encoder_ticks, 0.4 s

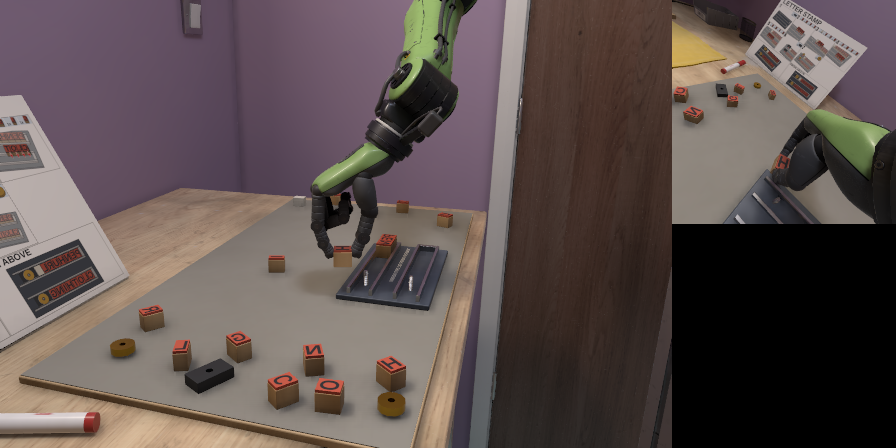R joints -52 77 134 -57 104, 302 -350 80, 4 10 -99, 87 -49 -2, 9, tips 15 30 124, 15 63 125, 7 45 63, -10 43 56. Torso joints 836. Base. Camera 640 248 320, -46 -84 -29, -88 48 0
1452,2923,3571,1402,3235,9,15,30,124,15,63,125,7,45,63,-10,43,56,836,0,0,2048

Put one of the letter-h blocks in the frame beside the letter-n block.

1454,2921,3571,1401,3233,0,17,49,118,18,44,119,7,44,64,-10,42,56,836,0,0,1922
